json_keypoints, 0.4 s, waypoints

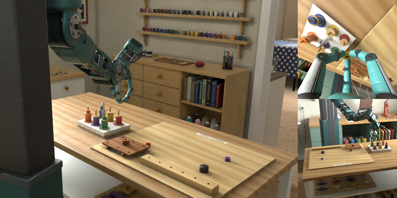R 639 126 988, -3 -2 -100, -22 -98 2, 15, tips 0 -16 152, 13 8 152, -15 9 152. Base. Camera -633 -582 1404, 88 39 -27, 42 -91 2
{"arm": {"points": [641.5, 127.9, 1107.7, 642.3, 142.7, 987.4, 634.7, 108.3, 988.2], "thumb": [0.0, -15.5, 151.9], "index": [13.0, 7.5, 151.5], "middle": [-14.9, 8.6, 151.6]}, "base": [0.0, 0.0, 0.000]}

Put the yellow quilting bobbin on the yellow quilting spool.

{"arm": {"points": [662.9, 182.3, 1107.9, 666.1, 192.3, 988.0, 658.0, 173.6, 987.9], "thumb": [0.0, -8.5, 148.7], "index": [4.1, 2.6, 146.6], "middle": [-4.8, 3.1, 146.3]}, "base": [-0.1, 0.0, 0.000]}
